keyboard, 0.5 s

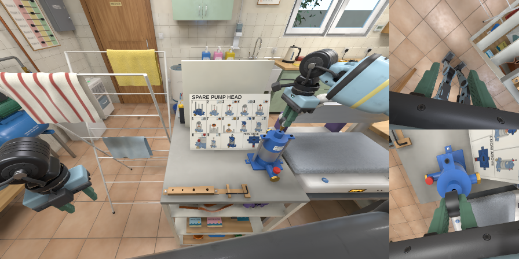R 353 309 415, 0 100 0, 0 0 100, 17. L -338 425 166, 1 100 1, 80 -1 60, 48. Base. Head -8 40. Camera 566, 0 64 77, 100 0 0

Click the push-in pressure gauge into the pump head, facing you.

R> d1 f16 x17
